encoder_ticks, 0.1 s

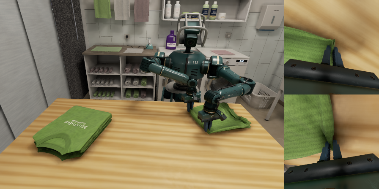R joints 104 7 -105 103 -77 70 64, 353 57 20, -4 8 -100, 46 -89 -9, 10. L joints 87 27 -87 77 86 -96 -104, 537 151 19, -3 8 -100, 45 -89 -8, 8. Torso joints 259. Base. Camera 1345 -42 621, -86 -20 -46, -24 97 2
3231,2130,853,3214,1175,2844,2776,10,3041,2353,1056,2920,3025,960,869,8,259,0,0,2048

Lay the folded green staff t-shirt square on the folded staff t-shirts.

3231,2128,853,3213,1177,2846,2776,5,3039,2354,1056,2916,3027,959,865,5,258,0,0,2048
